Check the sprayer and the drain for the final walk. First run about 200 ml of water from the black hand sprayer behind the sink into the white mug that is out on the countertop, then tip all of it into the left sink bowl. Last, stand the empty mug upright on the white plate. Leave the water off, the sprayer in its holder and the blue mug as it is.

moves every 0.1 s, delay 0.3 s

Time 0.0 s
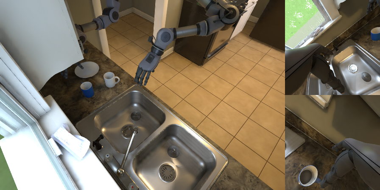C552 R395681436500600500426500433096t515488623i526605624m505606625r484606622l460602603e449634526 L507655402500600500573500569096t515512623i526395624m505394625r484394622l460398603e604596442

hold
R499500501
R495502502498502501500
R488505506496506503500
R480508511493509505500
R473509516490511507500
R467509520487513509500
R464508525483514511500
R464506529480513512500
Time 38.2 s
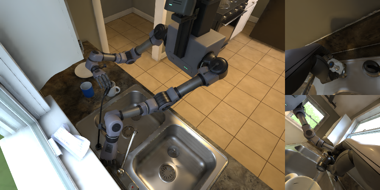C552 R448701423544563436536422448026t516527624i522568626m505568625r488561621l469562610e477711511 L459726318501600500530500595034t515479624i523429625m505431625r488435622l468435609e533689386

hold
hold
hold
hold
hold
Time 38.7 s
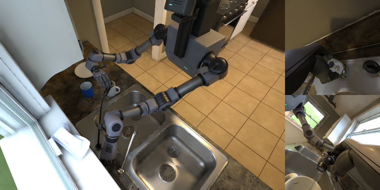C552 R448701423544563436536422448026t515527624i522568626m505568625r488561621l469562610e477711511 L459726318501600500530500595034t515479624i523429625m505431625r488435622l468435609e533689386

hold
hold
hold
hold
hold
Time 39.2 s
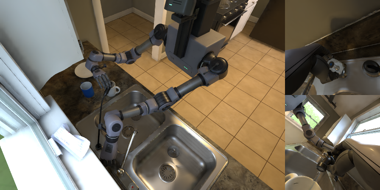C552 R448701423544563436536423448026t515527624i522568626m505568625r488561621l469562610e477711511 L459726318501600500530500595034t515479624i523429625m505431625r488435622l468435609e533689386

hold
hold
hold
hold
hold
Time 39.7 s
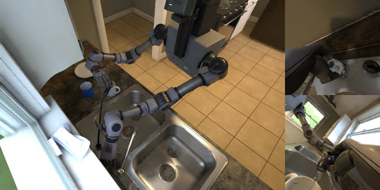C552 R448701423544563436536423448026t515527624i522568626m505568625r488561621l469562610e477711511 L459726318501600500530500595034t515479624i523429625m505431625r488435622l468435609e533689386

hold
hold
hold
hold
hold
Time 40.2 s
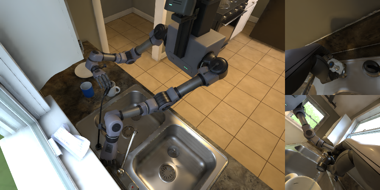C552 R448701423544563436536423448026t515527624i522568626m505568625r488561621l469562610e477711511 L459726318501600500530500595034t515479624i523429625m505431625r488435622l468435609e533689386

hold
hold
hold
hold
hold
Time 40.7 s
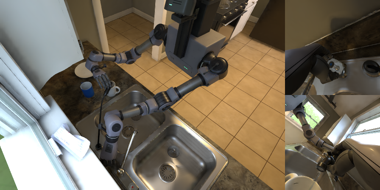C552 R448701423544563436536423448026t515527624i522568626m505568625r488561621l469562610e477711511 L459726318501600500530500595034t515479624i523429625m505431625r488435622l468435609e533689386

hold
hold
hold
hold
hold
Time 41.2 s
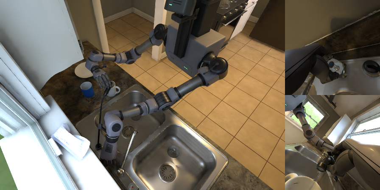C552 R448701423544563436536423448026t515527624i522568626m505568625r488561621l469562610e477711511 L459726318501600500530500595034t515479624i523429625m505431625r488435622l468435609e533689386

hold
hold
hold
hold
hold
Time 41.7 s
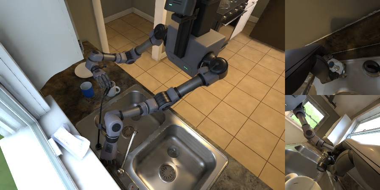C552 R448701423544563436536423448026t515527624i522568626m505568625r488561621l469562610e477711511 L459726318501600500530500595034t515479624i523429625m505431625r488435622l468435609e533689386

hold
hold
Rt507541481
hold
hold
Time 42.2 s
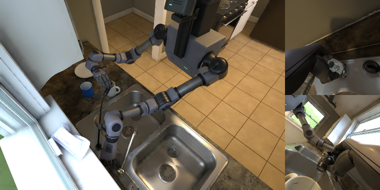C552 R448701423544563436536423448026t515527624i522568626m505568625r488561621l469562610e477711511 L459726318501600500530500595034t515479624i523429625m505431625r488435622l468435609e533689386

hold
hold
hold
hold
hold
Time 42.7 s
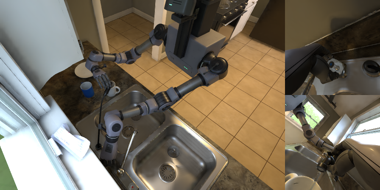C552 R448701423544563436536423448026t514527624i522568626m505568625r488561621l469562610e477711511 L459726318501600500530500595034t515479624i523429625m505431625r488435622l468435609e533689386

hold
Lt515456481i498527490m499512495
hold
hold
hold
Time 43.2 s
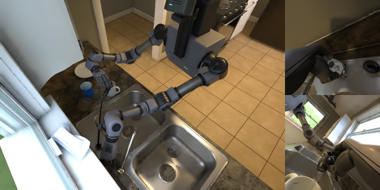C552 R448701423544563436536423448026t514527624i522568626m505568625r488561621l469562610e477711511 L459726318501600500530500595034t515479624i523429625m505431625r488435622l468435609e533689386

hold
hold
hold
hold
hold
